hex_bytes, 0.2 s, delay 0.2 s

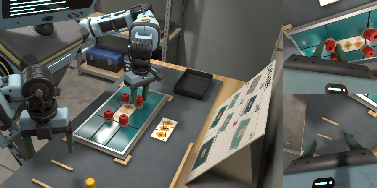R -221 543 533, 1 100 0, 99 -1 16, 90. L 15 598 864, 0 100 0, -81 0 -59, 39. Base. Camera 666, 2 55 83, 100 -4 0

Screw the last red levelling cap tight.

8008008008008008002D77FF8008007FF80E242A60800800800
